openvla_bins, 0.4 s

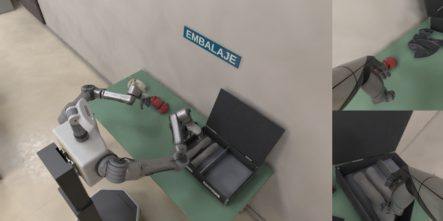R 210 192 1763, -6 66 75, 88 39 -28, 49, tips 13 19 134, 25 84 135, 7 84 135, -11 84 131. L -167 -30 1921, -11 73 68, -69 43 -58, 43, tips 14 -23 134, 25 -80 135, 6 -82 135, -12 -81 132. Base. Camera 1603, 2 -67 -75

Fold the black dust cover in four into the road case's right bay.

114 110 125 131 92 97 120 128 128 128 128 128 128 128 128 128 128 128 128 152 126 127 125 126 131 105 128 130 128 128 127 128 128 128 128 128 128 128 128 128 128
